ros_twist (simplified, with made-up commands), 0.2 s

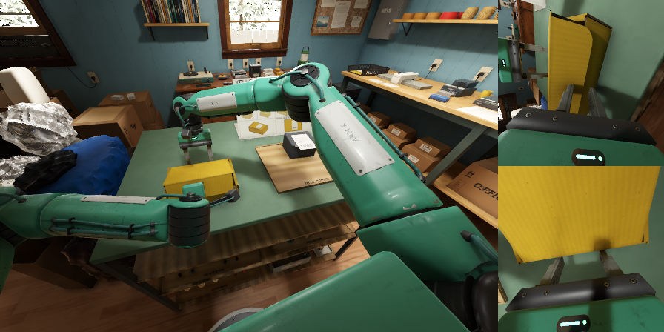R 667 -22 72, -20 2 -98, 9 100 1, 70. L 482 2 79, 76 -7 -64, -64 6 -77, 30. Base. Head -20 41. Camera 134 -29 489, 70 -26 -66, -34 -94 0

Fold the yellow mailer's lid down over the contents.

right_twist: {linear: {x: 0.004, y: 0.002, z: 0.036}, angular: {x: 0.00, y: 0.00, z: 0.00}}
right_gripper: {position: 0.070}
left_twist: {linear: {x: 0.000, y: 0.000, z: 0.000}, angular: {x: 0.00, y: 0.00, z: 0.00}}
left_gripper: {position: 0.030}
cmd_vel: {linear: {x: 0.000, y: 0.000}, angular: {z: 0.00}}
head: {pan: 0.00, tilt: 0.00}
